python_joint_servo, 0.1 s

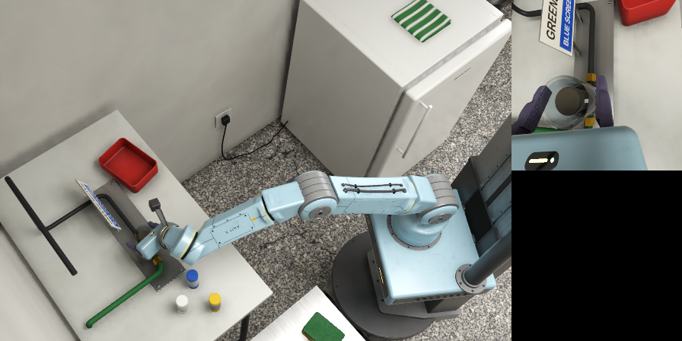R joints -5 60 7 55 131 -61 109, 835 -16 112, 53 -59 -62, -75 -66 0, 67. Torso joints 461. Base. Camera 707 643 1583, -11 -48 -87, -99 13 5
arm.servo_j([-0.095, 1.039, 0.117, 0.952, 2.282, -1.065, 1.904])
arm.gripper.move(0.067)
torso.move(0.461)
base.move(0.000, 0.000, 0.000)

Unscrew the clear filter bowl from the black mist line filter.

arm.servo_j([-0.141, 1.143, 0.099, 0.731, 2.464, -1.351, 2.004])
